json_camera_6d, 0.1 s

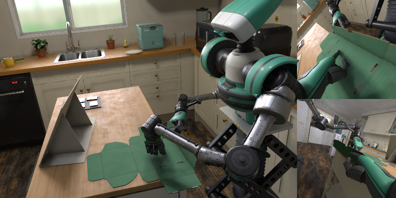R 173 185 1254, 16 96 -21, -53 -10 -84, 0, tips 38 83 86, 30 137 104, 5 40 64, -10 38 59, -24 37 55. L 44 262 1073, 6 97 22, -6 22 -97, 0, tips 38 -83 86, 26 -150 89, 5 -41 64, -10 -38 58, -26 -36 55. Base. Camera 1516, -8 -92 -39
{"right": {"position": [0.173, 0.185, 1.254], "rotation": [0.834, -0.247, -0.493, -0.528, -0.101, -0.843], "gripper": 0.000, "thumb": [0.038, 0.083, 0.086], "index": [0.030, 0.137, 0.104], "middle": [0.005, 0.040, 0.064], "ring": [-0.010, 0.038, 0.059], "little": [-0.024, 0.037, 0.055]}, "left": {"position": [0.044, 0.262, 1.073], "rotation": [0.997, -0.047, -0.068, -0.056, 0.225, -0.973], "gripper": 0.000, "thumb": [0.038, -0.083, 0.086], "index": [0.026, -0.150, 0.089], "middle": [0.005, -0.041, 0.064], "ring": [-0.010, -0.038, 0.058], "little": [-0.026, -0.036, 0.055]}, "base": [0.000, 0.000, 0.000]}

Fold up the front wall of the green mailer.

{"right": {"position": [0.155, 0.176, 1.251], "rotation": [0.793, -0.239, -0.560, -0.567, 0.045, -0.822], "gripper": 0.001, "thumb": [0.039, 0.083, 0.086], "index": [0.027, 0.142, 0.099], "middle": [0.005, 0.040, 0.064], "ring": [-0.010, 0.038, 0.059], "little": [-0.023, 0.037, 0.055]}, "left": {"position": [0.045, 0.270, 1.075], "rotation": [0.996, -0.051, -0.068, -0.058, 0.167, -0.984], "gripper": 0.000, "thumb": [0.038, -0.083, 0.086], "index": [0.027, -0.142, 0.099], "middle": [0.005, -0.041, 0.063], "ring": [-0.010, -0.038, 0.058], "little": [-0.026, -0.036, 0.055]}, "base": [0.000, 0.000, 0.000]}
